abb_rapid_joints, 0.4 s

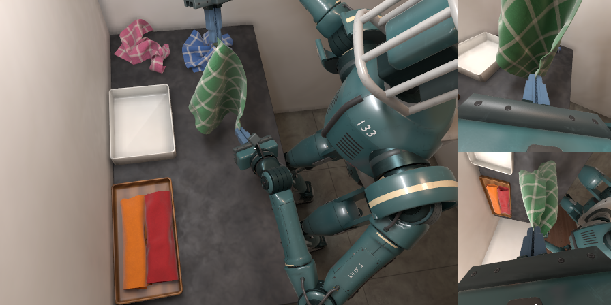R joints 113 54 -75 90 131 -101 115, 416 -204 431, -5 52 -85, -89 -41 -20, 2. L joints 47 34 -67 129 -133 42 10, 355 -80 175, 25 -88 -41, -97 -26 -3, 2. Torso joints 323. Camera 511 372 1063, -12 -40 -91, -99 15 6
T_ROB_R: MoveAbsJ [113.0,53.7,-75.1,89.9,131.4,-101.3,114.9], vmax, fine, tool0;
T_ROB_R: g_MoveTo 1.9;
T_ROB_L: MoveAbsJ [46.5,34.0,-67.3,128.8,-132.5,42.4,10.3], vmax, fine, tool0;
T_ROB_L: g_MoveTo 1.9;
Set_torso [323.4];

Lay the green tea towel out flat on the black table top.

T_ROB_R: MoveAbsJ [113.6,55.7,-75.4,92.8,132.8,-102.7,119.8], vmax, fine, tool0;
T_ROB_R: g_MoveTo 0.0;
T_ROB_L: MoveAbsJ [53.1,37.4,-66.1,133.4,-123.5,51.0,11.2], vmax, fine, tool0;
T_ROB_L: g_MoveTo 0.0;
